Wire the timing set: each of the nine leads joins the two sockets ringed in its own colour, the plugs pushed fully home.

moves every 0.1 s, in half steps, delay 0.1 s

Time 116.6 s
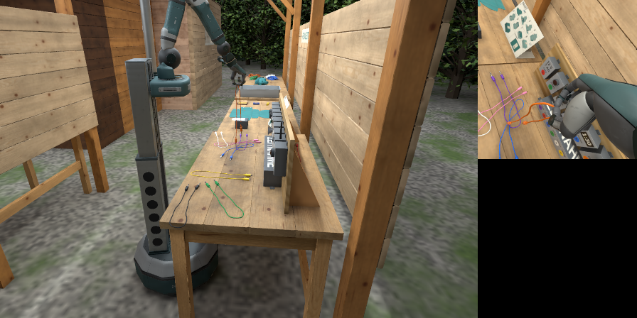C523 R497564679491599496591510540000t518539607i520553608m506545563e427440645

R475480513498494509500
R472482507496494507500
R470484503496496510500
R466486496495498512500
R458492490493498517500
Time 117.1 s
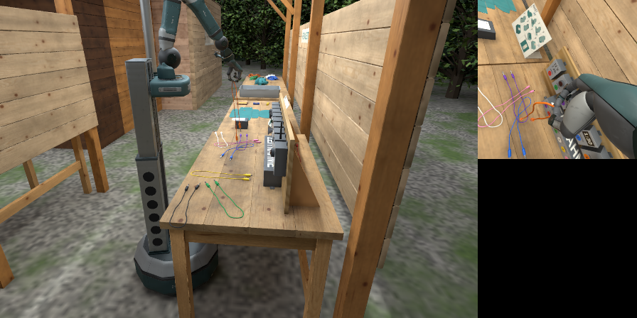C523 R489560680483598492589519542000t518539607i520553608m506545563e420439643

R451500486489498522500
R447508485487498526500
R448512483487498526500
R455516484489498525500
R462520485489498522500
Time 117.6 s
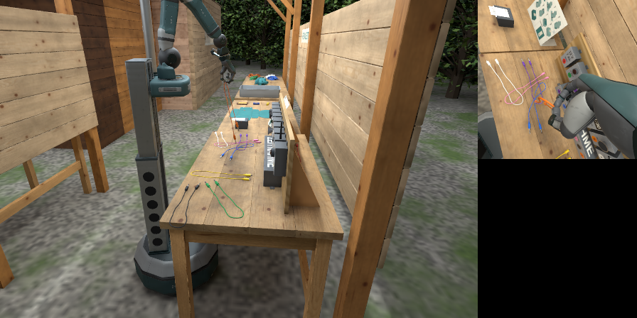C523 R475563675463591481581542541000t518539607i520553608m506545563e418439642

R468522485490498520500
R469522483490500520500
R468524482490500520500
R466528481490500520500
R469534481490502520500
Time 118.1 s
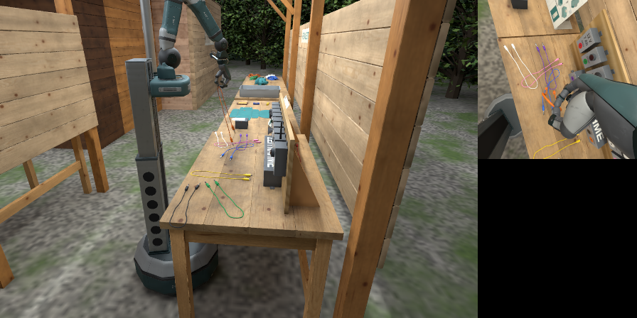C523 R466569670447581473572559536000t518539607i520553608m506545563e425440646

R476536482491504519500
R479538481491504516500
R479538479492504515500
R475538477494504516500
R473536476493504517500
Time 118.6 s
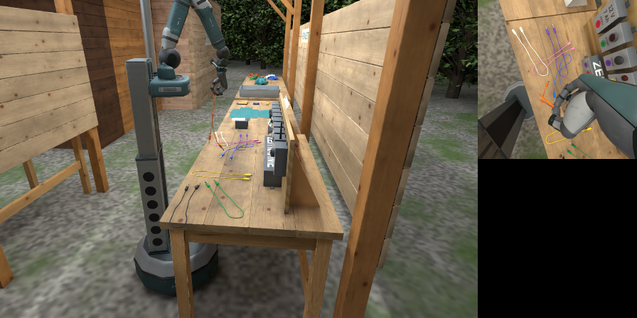C523 R460578665435570470563572529000t518539607i520553608m506545563e436444650

R470534476493506517500
R470532476493506517500
R475526480494504516500
R479518484495502512500
R482516490495502509500
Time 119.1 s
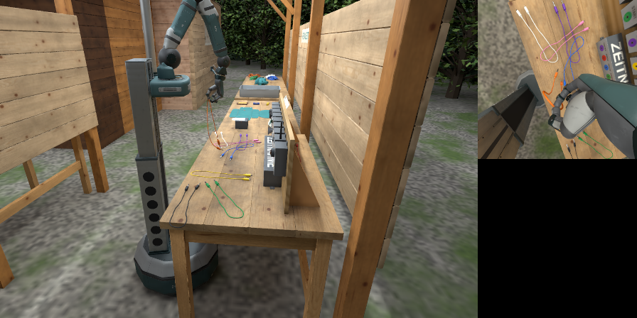C523 R454584660426559469555581523000t518539607i520553608m506545563e446448653

R482516490496504507500
R484516488496504507500
R487514488498502509500
R491510492498502506500
hold
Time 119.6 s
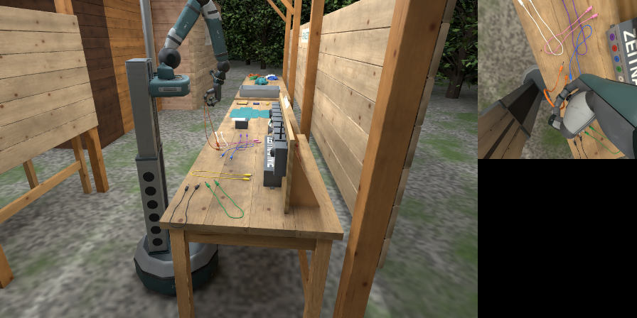C523 R450588657421553470550585519000t518539607i520553608m506545563e452451654

hold
hold
hold
hold
hold
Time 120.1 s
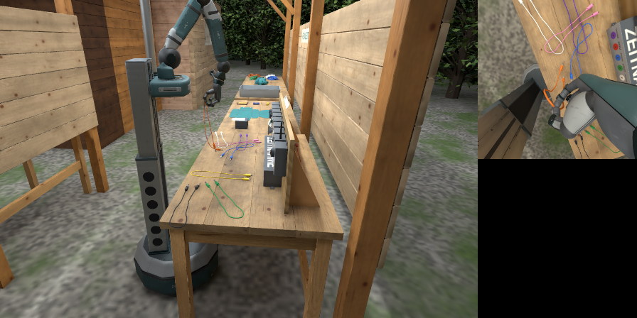C523 R450588657421553470550585519000t518539607i520553608m506545563e452452654

hold
hold
hold
hold
hold
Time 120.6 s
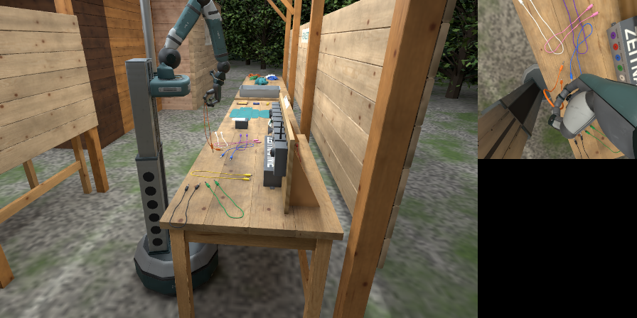C523 R450588657421553470550585519000t518539607i520553608m506545563e452451654

hold
hold
hold
hold
hold
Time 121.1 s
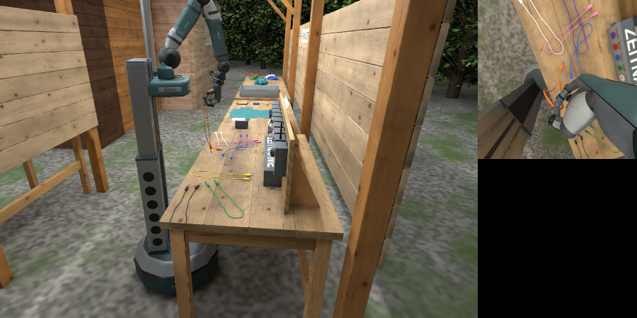C523 R450588657421553470550585519000t518539607i520553608m506545563e452451654

hold
hold
hold
hold
hold
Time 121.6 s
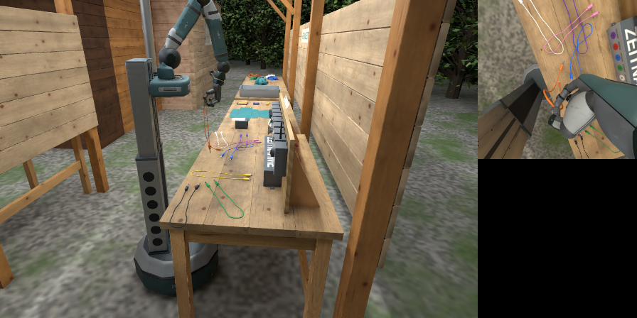C523 R450588657421553470550585519000t518539607i520553608m506545563e452451654

hold
hold
hold
hold
hold
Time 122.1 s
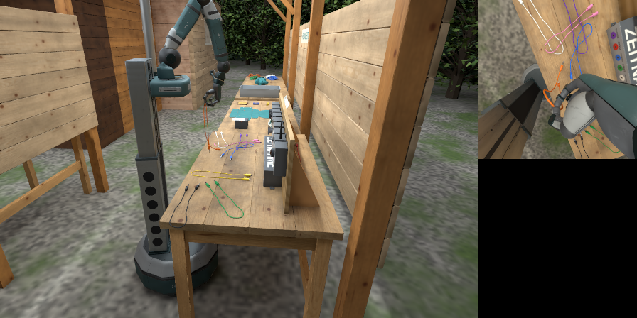C523 R450588657421553470550585519000t518539607i520553608m506545563e452451654

R507496501501500496500
R517492502504502493500
R521492503502502491500
R520492504502502491500
R516490503502502494500
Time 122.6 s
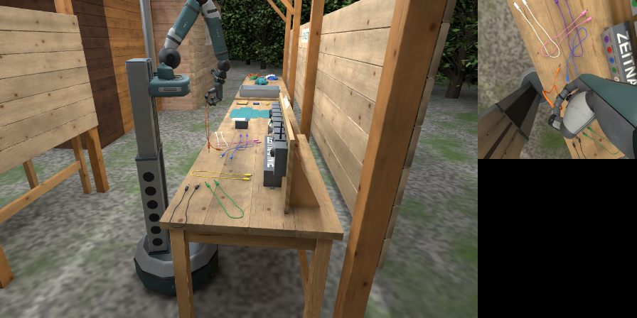C523 R453586658424558472554581520000t518539607i520553608m506545563e449450652

R509488502501500496500
R507484501501500496500
R509482502
R509486502
R504490504
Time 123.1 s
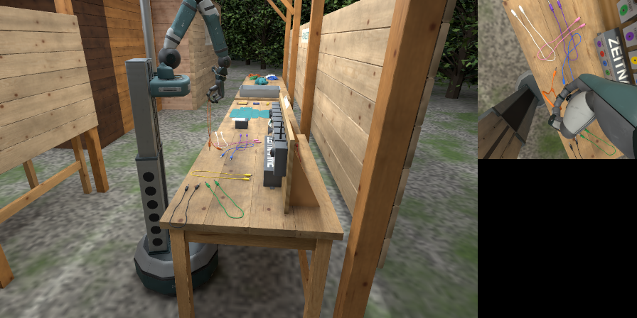C523 R456583659425561473557580521000t518539607i520553608m506545563e445448651

R496492504499498501500
R487490502498496506500
R480492501496494510500
R477494499495494512500
R479504497495498512500
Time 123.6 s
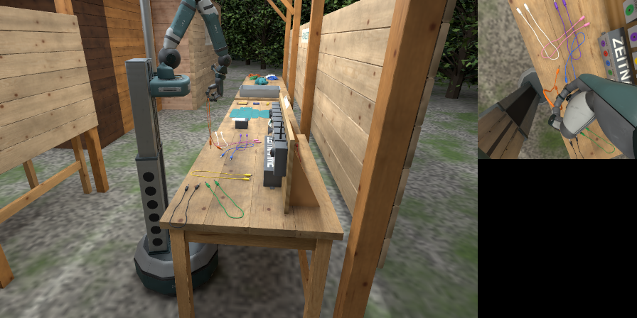C523 R452581659422555469551584521000t518539607i520553608m506545563e445447652

R480512493495500512500
R481516491495500512500
R484516488496502510500
R485516484496506510500
R486518477498510509500
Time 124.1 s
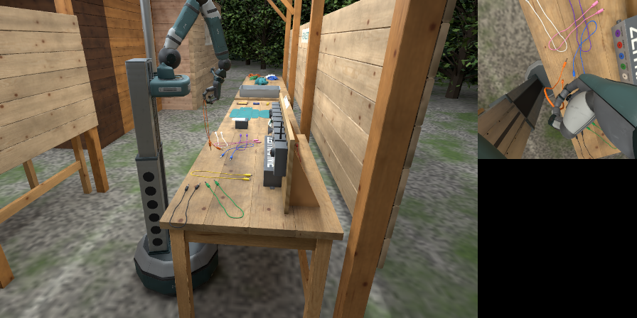C523 R447584656417547468543589517000t518539607i520553608m506545563e451451654

R493522469498516506500
R498526466500520503500
R502528467500522500500
R502526467500522500500
R501522472500520500500
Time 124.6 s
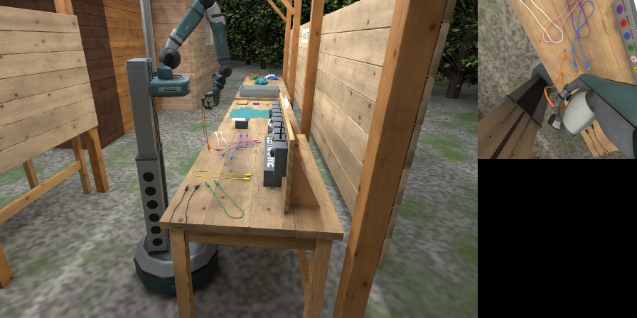C523 R447590648412544483543590509000t518539607i520553608m506545563e460456647

R500516476499518499500
R499514477499518499500
R497512476500518500500
R500512476500516500500
R501510477500516500500
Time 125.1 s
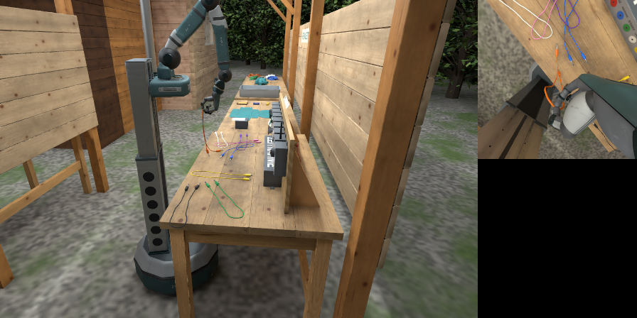C523 R446594642410544497544590501000t518539607i520553608m506545563e464458639

R501506487
hold
hold
hold
hold
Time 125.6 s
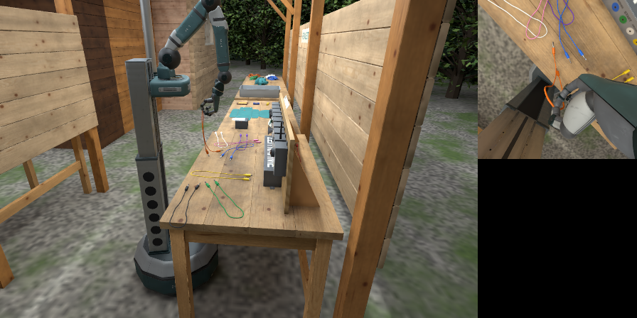C523 R446595641410544501544590500000t518539607i520553608m506545563e465459637

R501500499
R503504484500510497500
R509514457499528492500
R514524433498544487500
R518530417495550482500
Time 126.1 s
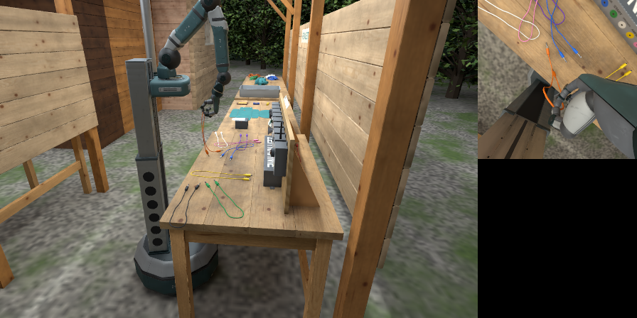C523 R449598632415549520548587489000t518539607i520553608m506545563e465460627

R515538414493550478500
R508542416489548477500
R504546420487544475500
R505550422484540475500
R503554425483534477500
